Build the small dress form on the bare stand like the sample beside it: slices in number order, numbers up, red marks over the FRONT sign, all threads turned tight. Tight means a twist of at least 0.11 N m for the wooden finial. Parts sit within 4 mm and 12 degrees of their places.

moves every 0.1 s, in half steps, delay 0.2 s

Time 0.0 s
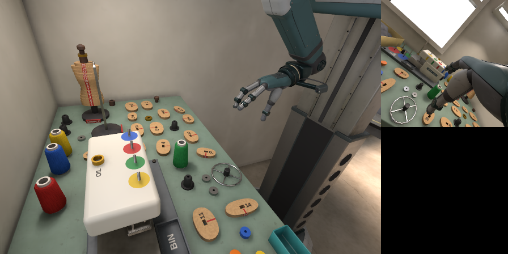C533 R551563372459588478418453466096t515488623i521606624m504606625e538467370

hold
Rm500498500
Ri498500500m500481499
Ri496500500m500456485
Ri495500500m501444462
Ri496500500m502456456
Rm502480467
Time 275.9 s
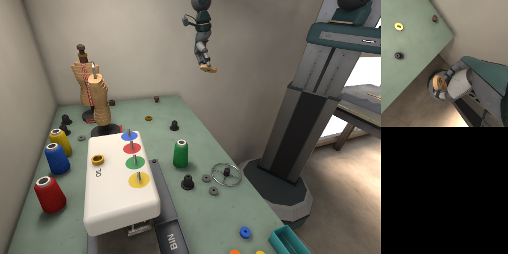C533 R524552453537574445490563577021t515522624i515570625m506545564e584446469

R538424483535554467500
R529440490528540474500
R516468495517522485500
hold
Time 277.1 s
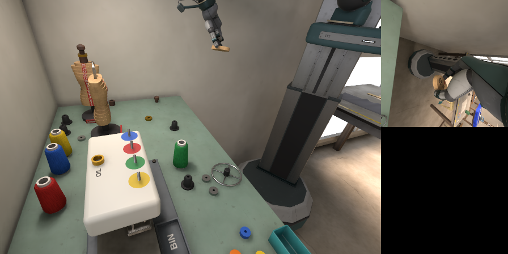C533 R531533448532580449547534581021t515522624i515570625m506545564e584443462

B543499481
B549499480
B554499479
B559499475
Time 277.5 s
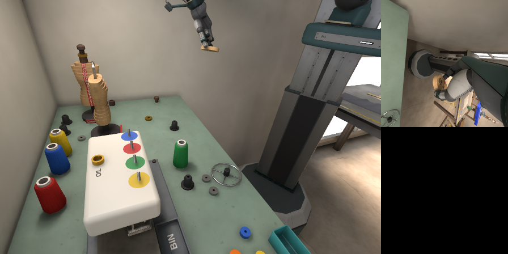C533 R519533442529580447551534579021t515522624i515570625m506545564e574443455

B563498473
B567498471
R498500502 B570498471
B573498471
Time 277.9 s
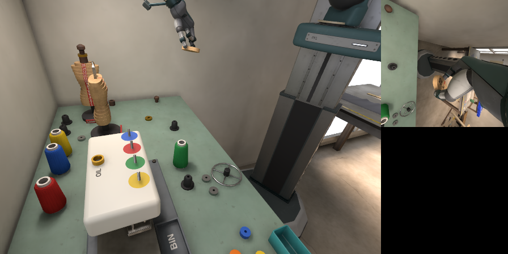C533 R500533434525580445557534575021t515522624i515570625m506545564e557443443

B574498469
B575498469
B574498469
B573498469
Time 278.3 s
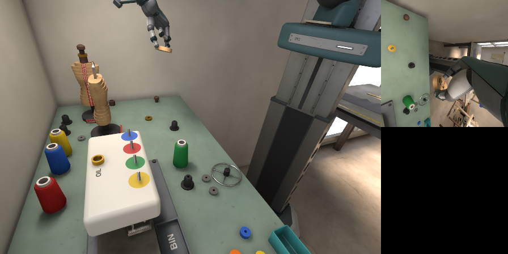C533 R476533426520580443563534570021t515522624i515570625m506545564e534443430

B571498469
B570498471
B566498472
B562498474
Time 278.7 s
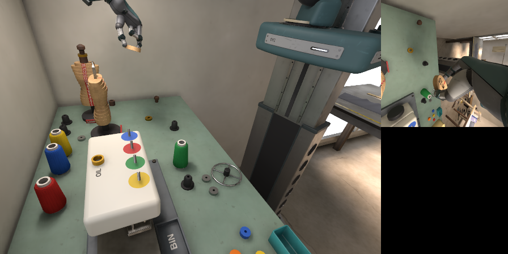C533 R452533420515580441570534563021t515522624i515570625m506545564e510443419

R502500500 B557498476
B553499480
B547499482
R500500498 B540499483
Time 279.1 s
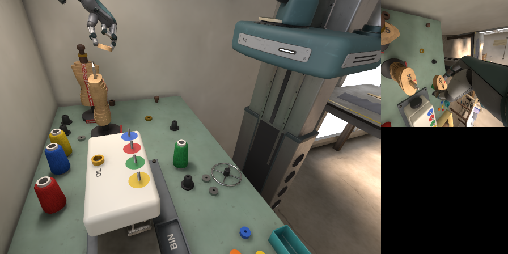C533 R431533417511580440574534558021t515522624i515570625m506545564e488443411

B533499485
B527499490
B520499493
B512500496
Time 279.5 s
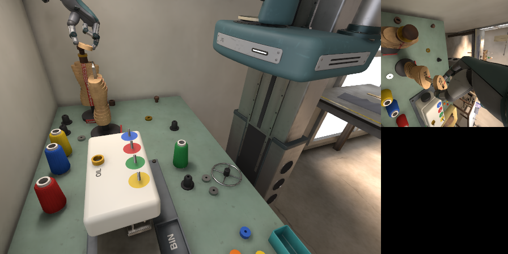C533 R418533416508580440577533554021t515522624i515570625m506545564e474443407

hold
hold
hold
hold
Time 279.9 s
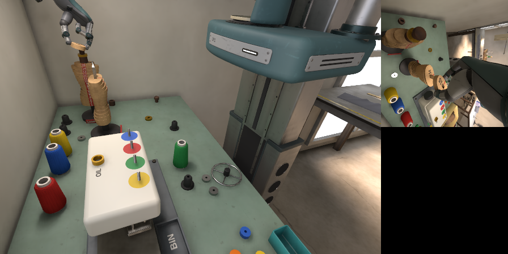C533 R414533414507580440577533554021t515522624i515570625m506545564e469443405

hold
hold
hold
R508504497505510492500
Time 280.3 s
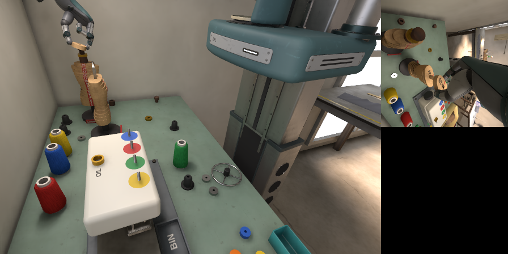C533 R414533415507580440577534554021t515522624i515570625m506545564e469443405

R516510495509518485500
R521512494512522481500
R523512494514522479500
R523512494514522479500
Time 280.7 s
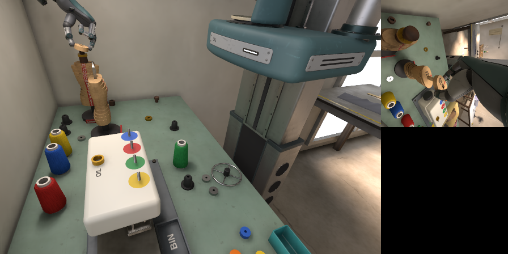C533 R417534415508582443584526548021t515522624i515570625m506545564e468444405

R521512494514520481500
R519512494514518481500
R519510494514518481500
R510506497509510487500
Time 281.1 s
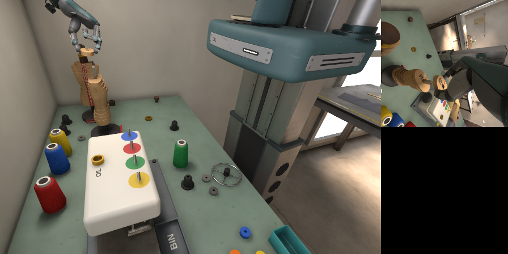C533 R421537414511586450593509536021t515522624i515570625m506545564e467447405

R504502498
R500500500500500500500
R500500500
R500502500
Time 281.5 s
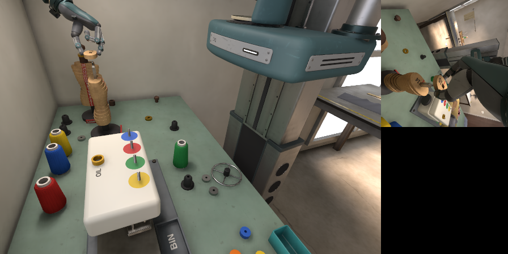C533 R423538413515587453595500530021t515522624i515570625m506545564e466450405

R502512500
R502522500500500498500
R500524500
R500522500
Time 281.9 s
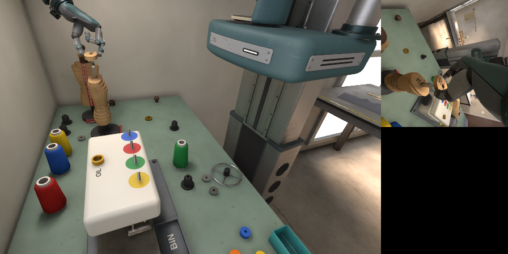C533 R424540413515587453595500530021t515522624i515570625m506545564e465450405

R500522500
R500522500
R500524502
R500526500
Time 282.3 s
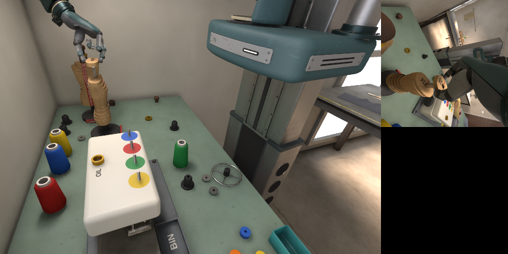C533 R424545413515587453595499530021t515522624i515570625m506545564e464454405

R500534500
R500540500
R502538500
R500526500t500505499i501495499
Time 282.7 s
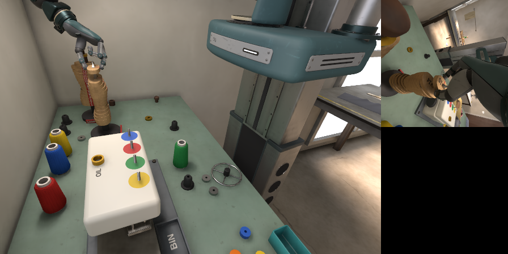C533 R423551413515587453595499530021t515522624i515570625m506545564e463457405

R500514500t500502500i500498500
Rt500499500i500501500
Rt500497500i500503500
Rt500495500i500505500
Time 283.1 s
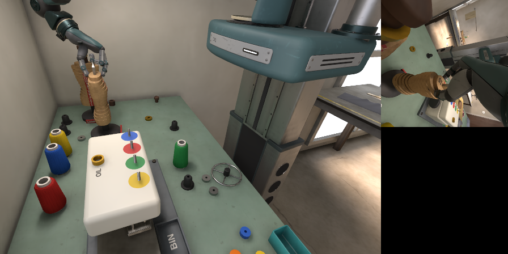C533 R423556413515587453595499530022t515521624i515570626m506545564e462462406

Rt500493500i500508500m500499504
Rt500497500i500505500m500499507
Rm500499508
hold
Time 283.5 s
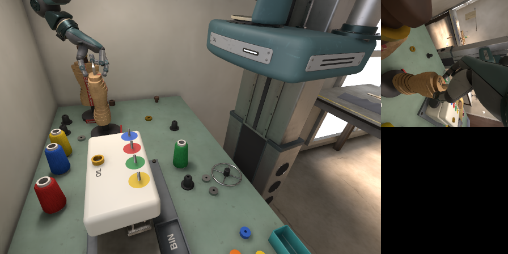C533 R423556413515587453595499530030t515516624i515577626m506544566e462462406

Rm500500504
hold
hold
R500488506500502500500
R497476512500500502500
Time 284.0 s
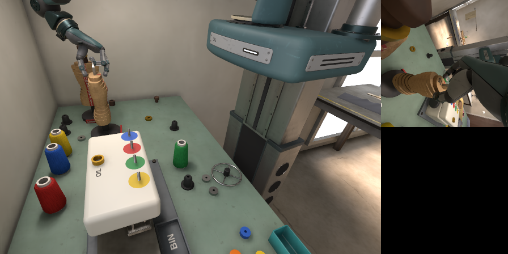C533 R423556413515587453595499530030t515516624i515578626m506544574e462462406

R497474510495496508500
R500482500491488511500
R503490492489484515500
R505494486486478519500
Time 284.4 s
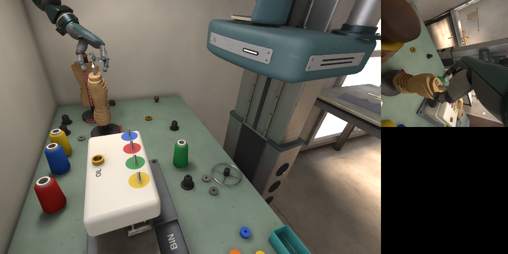C533 R423552415513587452595503531030t515516624i515578626m506544574e463459406

R513492483480468528500
R522488478475456536500i500499500
R534482473474446544500t500504500i500495500m500500499
R545478470476440546500i500497500m499500500
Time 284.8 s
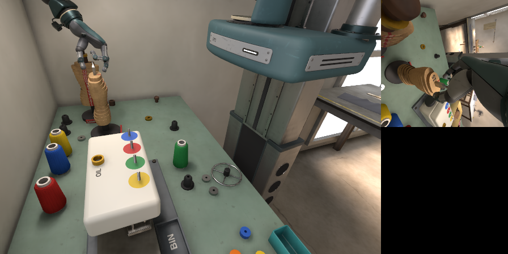C533 R425550412509582443585524548030t515516624i515578626m506544574e466449405

R546478472481444539500t500504500i500496500m500500499
R540482479488456529500t500501500i500499500m500500501
R521490488495476516500
R506498495498492506500i500501500
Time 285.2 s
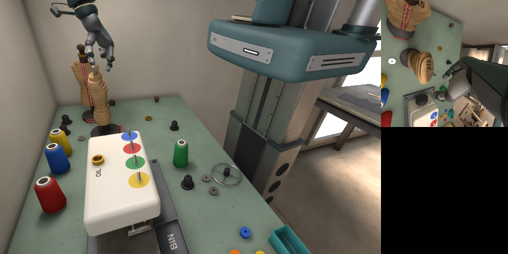C533 R434546406510575435549553569025t515519624i515574626m506544574e477429402

hold
hold
hold
R502500500500500500500
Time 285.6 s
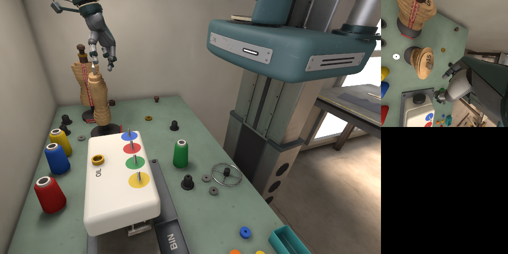C533 R435545404511575434541557571025t515519624i515575626m506544574e480425401

B496500501
B485500501
R502498502 B469500500
R506496504 B455500500
B446500500
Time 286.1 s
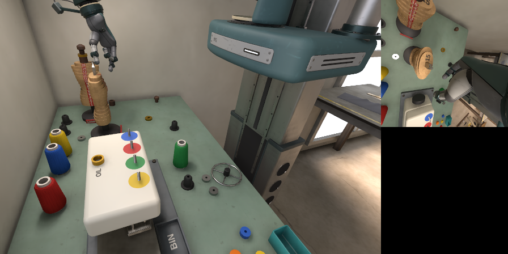C533 R437546405512575434541556572025t515519624i515575626m506544574e482425402

B443500500
B446500500
B455500500
B468500500
